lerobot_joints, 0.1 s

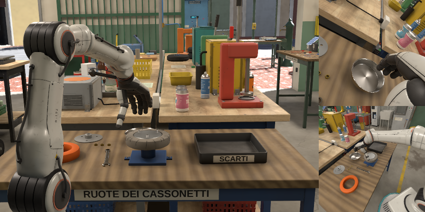R joints -17 8 98 -7 42 -15, 653 218 140, 0 1 -100, 94 34 1, 136, tips 22 -37 163, 30 169 163, 6 169 164, -18 170 159, -40 166 131. Torso joints 384. Base. Camera -445 -710 523, 80 56 -22, 57 -82 -2
{"j1.pos": -17.4, "j2.pos": 8.4, "j3.pos": 97.9, "j4.pos": -7.3, "j5.pos": 42.2, "j6.pos": -15.5, "grip.pos": 100, "thumb_x.pos": 21.7, "thumb_y.pos": -36.9, "thumb_z.pos": 162.9, "index_x.pos": 29.6, "index_y.pos": 168.6, "index_z.pos": 163.1, "middle_x.pos": 5.6, "middle_y.pos": 169.2, "middle_z.pos": 164.5, "ring_x.pos": -17.6, "ring_y.pos": 170.3, "ring_z.pos": 159.1, "little_x.pos": -40.2, "little_y.pos": 166.3, "little_z.pos": 131.1, "t1.pos": 383.9, "forward.pos": 0.0, "left.pos": 0.0, "turn_left.pos": 0.0}

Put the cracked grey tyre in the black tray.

{"j1.pos": -12.7, "j2.pos": 4.5, "j3.pos": 102.7, "j4.pos": -8.3, "j5.pos": 41.9, "j6.pos": -14.4, "grip.pos": 100, "thumb_x.pos": 21.6, "thumb_y.pos": -34.7, "thumb_z.pos": 163.8, "index_x.pos": 29.6, "index_y.pos": 166.6, "index_z.pos": 164.1, "middle_x.pos": 5.5, "middle_y.pos": 167.5, "middle_z.pos": 164.6, "ring_x.pos": -17.6, "ring_y.pos": 170.3, "ring_z.pos": 159.2, "little_x.pos": -40.1, "little_y.pos": 166.2, "little_z.pos": 131.2, "t1.pos": 383.8, "forward.pos": -0.2, "left.pos": 0.0, "turn_left.pos": 0.0}
